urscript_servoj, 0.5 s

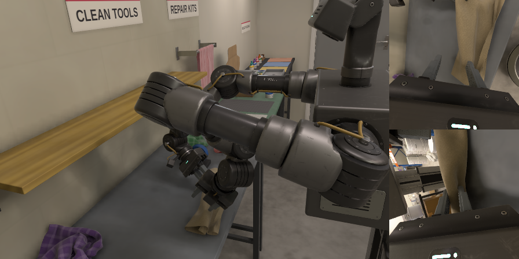R joints 96 4 -135 67 -44 77 -100, 463 -67 57, -76 31 -57, 61 3 -79, 20. L joints 108 0 -128 144 -69 -56 -43, 429 76 86, 59 -30 -75, -79 -1 -62, 56. Torso joints 735. Base. Camera 128 759 637, 38 -84 -38, -92 -38 -8
servoj([1.6730, 0.0657, -2.3570, 1.1693, -0.7766, 1.3360, -1.7412]) # right
rq_move(210) # right
servoj([1.8876, -0.0029, -2.2308, 2.5071, -1.2045, -0.9753, -0.7419]) # left
rq_move(126) # left
set_torso([0.735])
set_base([0.000, 0.000, 0.0000])

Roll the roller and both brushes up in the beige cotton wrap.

servoj([1.6576, 0.1109, -2.3205, 1.1866, -0.7446, 1.3387, -1.7754]) # right
rq_move(228) # right
servoj([2.0376, -0.1098, -2.4088, 2.5091, -0.8898, -1.0006, -0.8129]) # left
set_base([0.000, 0.000, 0.0002])
